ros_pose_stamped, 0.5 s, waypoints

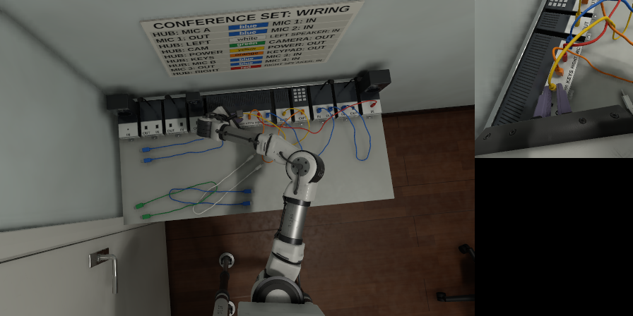R 812 121 70, 37 -45 -81, -79 -61 -2, 12. Base. Camera 489 109 1319, 13 1 -99, 4 -100 0
pose: {position: {x: 0.8123, y: 0.1210, z: 0.0703}, orientation: {x: 0.853, y: -0.421, z: 0.279, w: 0.126}}
gripper: {position: 0.0117}
base: {forward: 0.0000, left: 0.0000, turn_left: 0.000}

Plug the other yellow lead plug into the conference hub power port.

pose: {position: {x: 0.8127, y: 0.1190, z: 0.0580}, orientation: {x: 0.853, y: -0.422, z: 0.279, w: 0.126}}
gripper: {position: 0.0004}
base: {forward: 0.0002, left: 0.0003, turn_left: 0.000}
